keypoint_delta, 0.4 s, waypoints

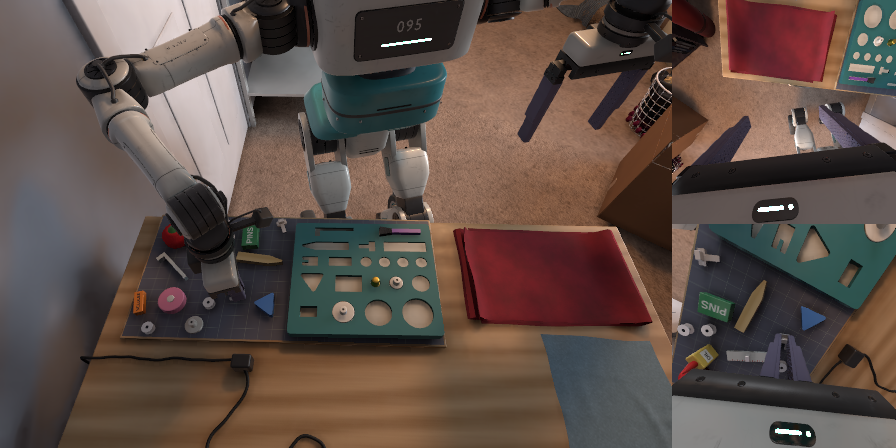R -191 672 300, 0 100 0, 28 0 -96, 11. L 393 453 510, 0 100 0, -97 0 -23, 128. Camera 702, 0 83 56, 100 0 0

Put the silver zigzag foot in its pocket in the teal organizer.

R554461525506499495497499502 L500500500
